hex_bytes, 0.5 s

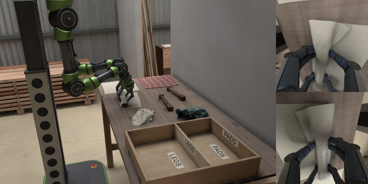R -125 658 1622, -27 96 6, -95 -26 -18, 31, tips 0 -25 146, 12 24 146, -12 23 146. L -141 660 1735, -24 96 -14, 96 26 13, 32, tips 0 25 145, 12 -24 147, -12 -24 146. Base. Camera 685, -2 35 94, 100 4 0

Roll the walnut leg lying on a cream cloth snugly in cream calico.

800800800800800800E238007F37FE8007AE8058007A57FF800800800800800800E348007F57FC800835800800858801800800800
